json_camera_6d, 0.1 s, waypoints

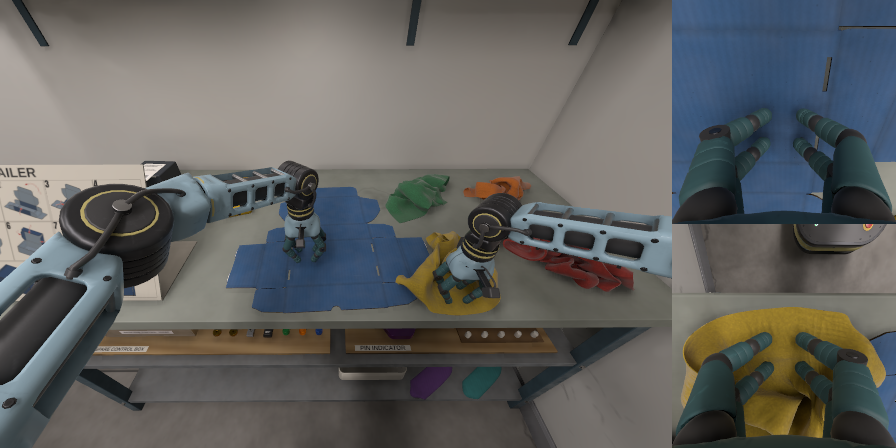R 273 155 579, 0 76 65, -100 1 -1, 23, tips 19 -20 131, 19 20 131, -19 20 131, -19 -20 131. L -79 76 668, 1 76 65, -100 4 -4, 24, tips 19 20 131, 19 -20 131, -19 -24 132, -19 18 131. Base. Camera 1330, 0 -76 -65
{"right": {"position": [0.273, 0.155, 0.579], "rotation": [0.015, 0.654, -0.757, -1.000, 0.007, -0.014], "gripper": 0.023, "thumb": [0.019, -0.020, 0.131], "index": [0.019, 0.020, 0.131], "middle": [-0.019, 0.020, 0.131], "ring": [-0.019, -0.020, 0.131]}, "left": {"position": [-0.079, 0.076, 0.668], "rotation": [0.054, 0.652, -0.756, -0.999, 0.039, -0.037], "gripper": 0.024, "thumb": [0.019, 0.020, 0.131], "index": [0.019, -0.020, 0.131], "middle": [-0.019, -0.024, 0.132], "ring": [-0.019, 0.018, 0.131]}, "base": [0.000, 0.000, 0.000]}

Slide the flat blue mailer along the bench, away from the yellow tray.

{"right": {"position": [0.285, 0.157, 0.581], "rotation": [0.015, 0.653, -0.758, -1.000, 0.009, -0.012], "gripper": 0.023, "thumb": [0.018, -0.019, 0.131], "index": [0.019, 0.020, 0.130], "middle": [-0.019, 0.021, 0.131], "ring": [-0.019, -0.021, 0.131]}, "left": {"position": [-0.109, 0.080, 0.671], "rotation": [0.056, 0.647, -0.760, -0.998, 0.038, -0.042], "gripper": 0.024, "thumb": [0.019, 0.020, 0.132], "index": [0.019, -0.021, 0.131], "middle": [-0.019, -0.020, 0.131], "ring": [-0.019, 0.020, 0.131]}, "base": [0.000, 0.000, 0.000]}
